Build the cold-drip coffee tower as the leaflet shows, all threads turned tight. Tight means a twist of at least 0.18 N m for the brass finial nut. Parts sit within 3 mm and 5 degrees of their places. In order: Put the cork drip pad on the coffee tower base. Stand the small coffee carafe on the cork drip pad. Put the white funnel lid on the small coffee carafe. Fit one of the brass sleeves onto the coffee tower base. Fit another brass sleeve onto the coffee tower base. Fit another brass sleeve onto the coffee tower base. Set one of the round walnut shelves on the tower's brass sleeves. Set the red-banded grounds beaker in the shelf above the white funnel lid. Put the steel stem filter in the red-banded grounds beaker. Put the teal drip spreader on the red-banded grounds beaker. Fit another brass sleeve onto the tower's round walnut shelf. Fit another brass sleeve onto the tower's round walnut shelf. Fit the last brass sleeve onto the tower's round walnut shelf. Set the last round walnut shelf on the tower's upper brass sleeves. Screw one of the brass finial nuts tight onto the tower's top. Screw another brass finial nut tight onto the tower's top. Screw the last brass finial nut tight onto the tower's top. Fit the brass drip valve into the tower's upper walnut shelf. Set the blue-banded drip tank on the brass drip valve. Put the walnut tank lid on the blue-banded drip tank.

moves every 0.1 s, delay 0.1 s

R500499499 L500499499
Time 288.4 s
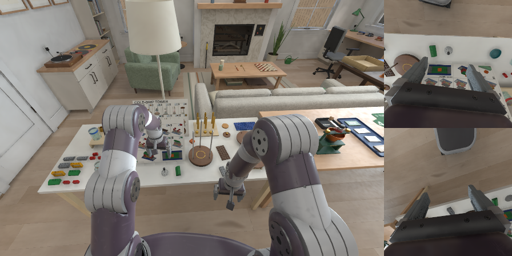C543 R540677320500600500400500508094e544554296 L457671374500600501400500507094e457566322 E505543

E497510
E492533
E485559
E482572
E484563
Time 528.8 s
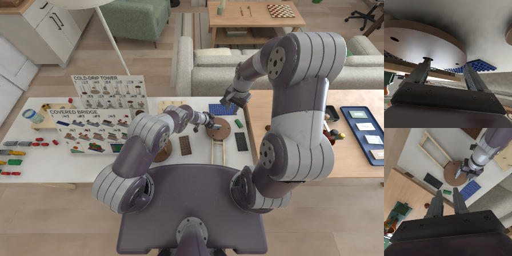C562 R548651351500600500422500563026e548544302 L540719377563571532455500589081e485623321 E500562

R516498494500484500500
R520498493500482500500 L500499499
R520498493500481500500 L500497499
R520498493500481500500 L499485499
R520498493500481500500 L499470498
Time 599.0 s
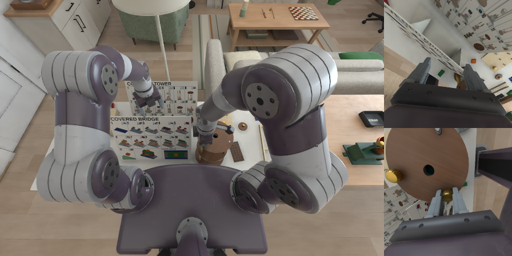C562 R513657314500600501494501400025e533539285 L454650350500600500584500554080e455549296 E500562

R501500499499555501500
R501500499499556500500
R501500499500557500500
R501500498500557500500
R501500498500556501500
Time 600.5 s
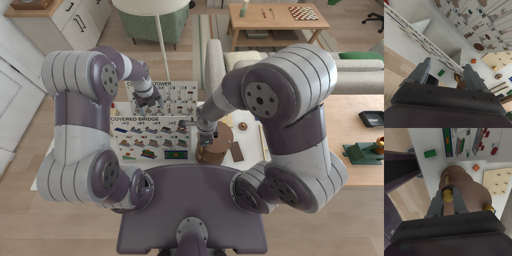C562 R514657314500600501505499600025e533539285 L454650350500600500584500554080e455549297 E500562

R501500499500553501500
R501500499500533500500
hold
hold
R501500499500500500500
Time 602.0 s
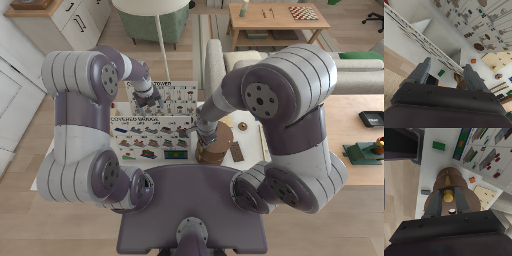C562 R513657314499600501442499581033e533539285 L454650350500600500584500554080e454549296 E500562

R501499499500444499500
R500499499500444499500
R500499499500444500500
R500499499500444500500
R500500499501445500500
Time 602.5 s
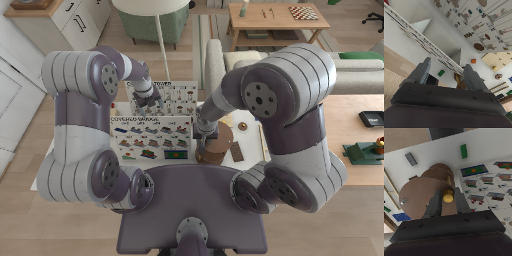C562 R513657314499600501402499481033e533539285 L454650350500600500584500554080e454549296 E500562

R500500499501444500500
R501499499500444500500
R501499499500444499500
R500500499501445499500
R500500499501444500500
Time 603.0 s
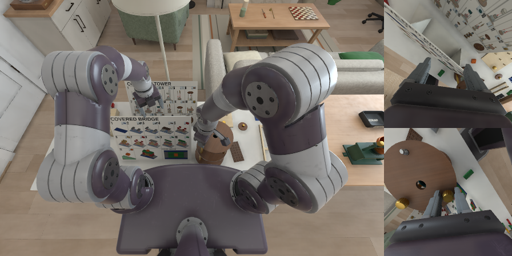C562 R513657314499600501457500409033e533539285 L454650350500600500584500554080e454549296 E500562

R501499499500443500500
R501499499500444499500
R500499499500444499500
R500499499500444500500
R500499500501444500500
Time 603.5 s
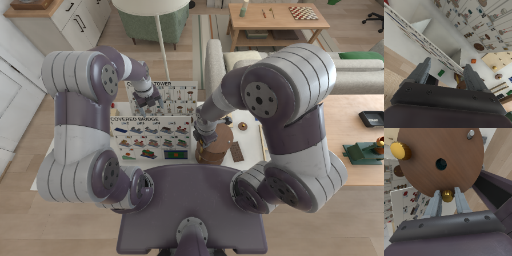C562 R513657314500600501557501418033e533539285 L454650350500600500584500554080e454549296 E500562

R500500500501444500500
R501500499500445500500
R501499499500445500500
R500499499500448500500
R500499499501466500500
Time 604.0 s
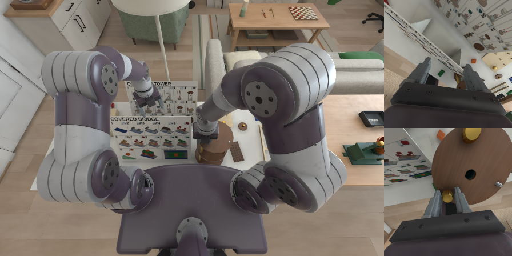C562 R514657314499600501599500517033e533539285 L454650350500600500584500554080e454549296 E500562

hold
R501499499500498500500
hold
R500500499
R500500499500505500488
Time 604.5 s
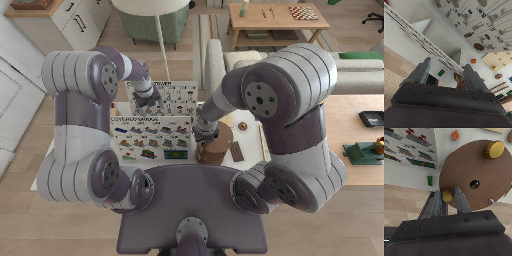C562 R514657314499600501593500537033e533539285 L454650350500600500584500554080e454549296 E500562

R500500499500524500500
R500499499500544500500
R500499499500554501500
R500499499500556501500
R501500499500555500500
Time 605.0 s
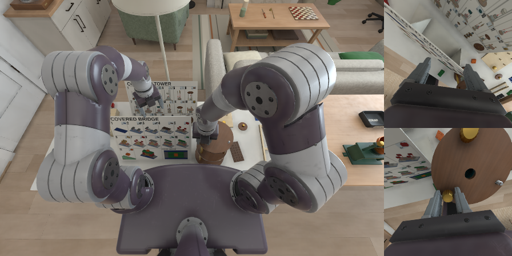C562 R513657314499600501598501483026e533539285 L454650350500600500584500554080e454549296 E500562

R501500499500555500500
R501500499500557500494
R501500499499556500500
R501500499500557501500
R501500499500557501500
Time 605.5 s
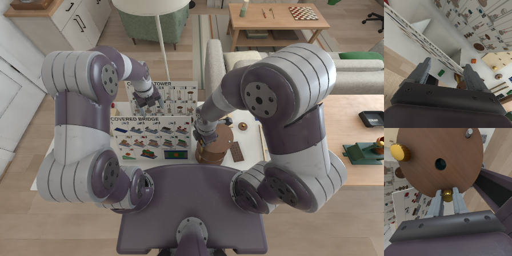C562 R513657314500600501536501407025e533539285 L454650350500600500584500554080e454549296 E500562

R501500499500557500500
R501500499500556500500
R501500499500556501500
R501500499500556501500
R501500499499556501500
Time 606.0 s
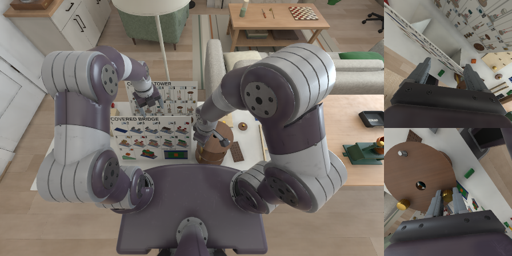C562 R514657314500600501437501423025e533539285 L454650350500600500584500554080e455549296 E500562

R501500499499556501500
R501500499500557501500
R501500499500556500500
R501500499500555501500
R501500499500556501500
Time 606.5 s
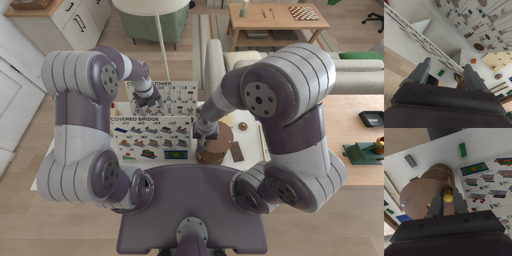C562 R514657314500600501401500516025e533539285 L454650350500600500584500554080e455549296 E500562

R501500499500557501500
R501500499500556501500
R501500499500556501500
R501500499500556501500
R501500499500556500500
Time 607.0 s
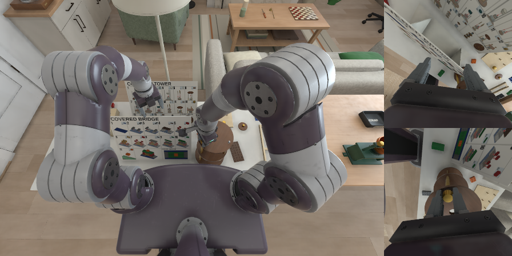C562 R513657314499600501464499593025e533539285 L454650350500600500584500554080e455549296 E500562

R501500499500557500500
R501500499500556501500
R501500499500552501500
R501500499500533500500
hold
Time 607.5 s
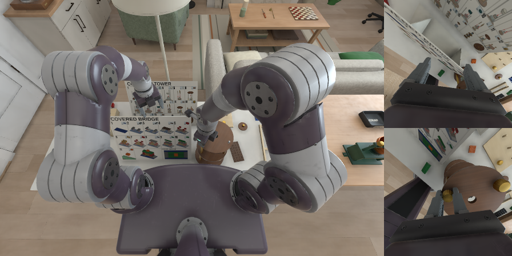C562 R513657314499600501561500579025e533539285 L454650350500600500584500554080e454549296 E500562

hold
hold
R501500499500477500510
R501500499500454500508
R501499499500444499500
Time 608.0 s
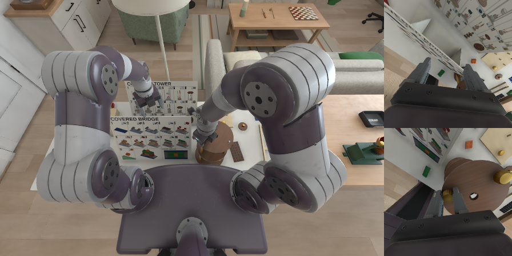C562 R513657314499600501559500581036e533539285 L454650350500600500584500554080e454549296 E500562

R500499499500443499500
R500499499500444500500
R500499499500444500500
R500499499501444500500
R500500499501444500500
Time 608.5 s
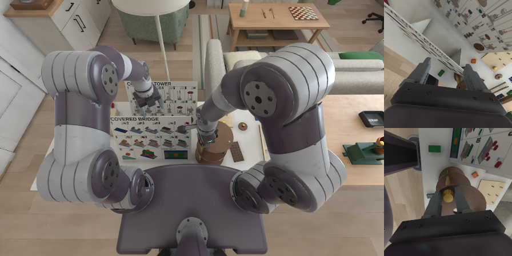C562 R514657314500600501460499592033e533539285 L454650350500600500584500554080e454549296 E500562

R501500499500444500500
R501499499500444499500
R500499500500445499500
R500499499500444500500
R500500499500444500500
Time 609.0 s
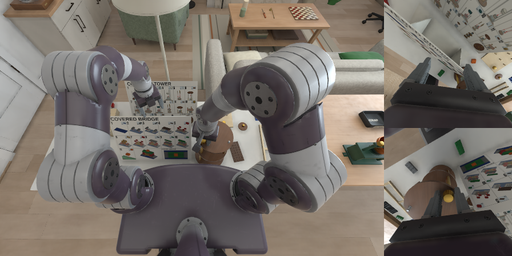C562 R513657314500600501401500512033e532539285 L454650350500600500584500554080e454549296 E500562

R501499499500444500500
R501499499500444499500
R500499499501444500500
R500500499501444500500
R501500499500445499500
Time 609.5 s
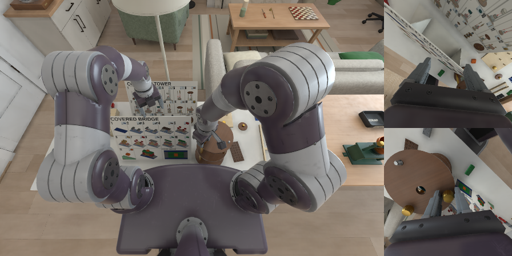C562 R513657314499600501448500414033e533539285 L454650350500600500584500554080e454549296 E500562

R501499499500444499500
R500499499500444500500
R500499499501443500500
R500500499501444500500
R500500499500445500500
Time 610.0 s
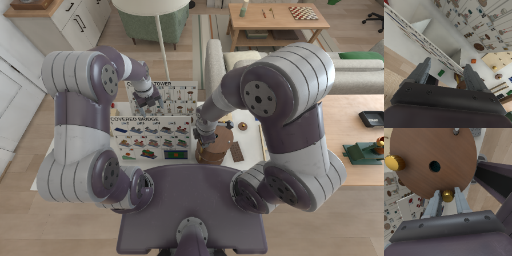C562 R513657314499600501548501412033e532539285 L454650350500600500584500554080e454549296 E500562

R501499499500444500500
R501499499501444500500
R500499499501444500500
R500499499500444499500
R500500499500449499500
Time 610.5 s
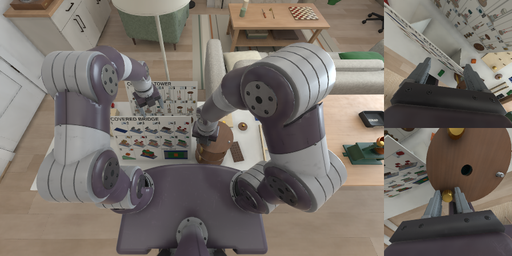C562 R513657314499600501600501497033e532539285 L454650350500600500584500554080e454549296 E500562

R500500499500467500500
R500499500500488501500
hold
R501499499
R501500499501504500488
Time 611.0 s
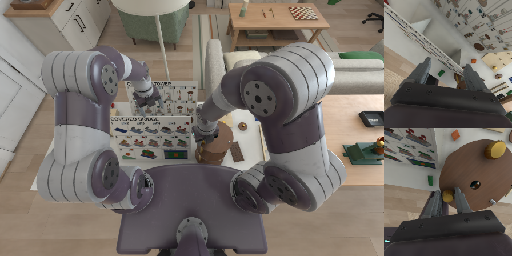C562 R513657314499600500593501536033e533539285 L454650350500600500584500554080e454549296 E500562

R501500499500524500500
R500499499500544500500
R501499499500555500500
R501499499500556500495
R501499499500556500500
